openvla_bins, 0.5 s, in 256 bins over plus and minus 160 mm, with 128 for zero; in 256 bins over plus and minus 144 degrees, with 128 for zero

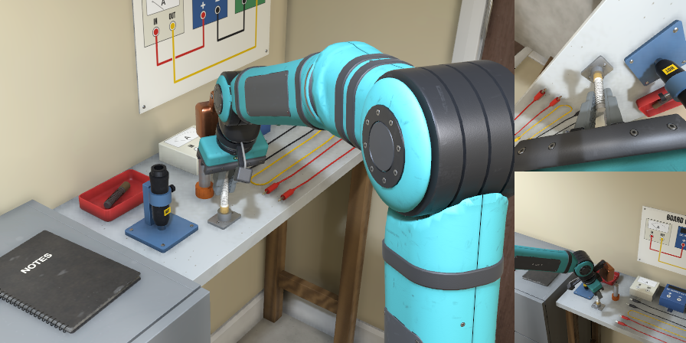R -60 26 1263, -18 64 75, -91 18 -38, 15. Camera 723, 3 -87 -50

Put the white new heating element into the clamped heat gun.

95 69 78 128 126 127 0
